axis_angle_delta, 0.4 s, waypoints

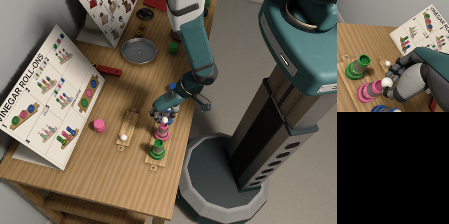R 411 12 135, 0 0 -100, 100 -1 0, 18, tips 15 27 124, 24 61 125, 6 59 125. Base. Camera 577 514 987, -18 -52 -84, -97 22 8

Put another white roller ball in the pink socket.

position: 0.2 0.1 -0.8; rotation: -0.47 0.00 -0.88 0.6; gripper: 0.4; thumb: 0.1 0.7 -0.2; index: -0.1 -0.4 -0.1; middle: 0.1 -0.3 -0.1
base: 0.1 0.0 0.1
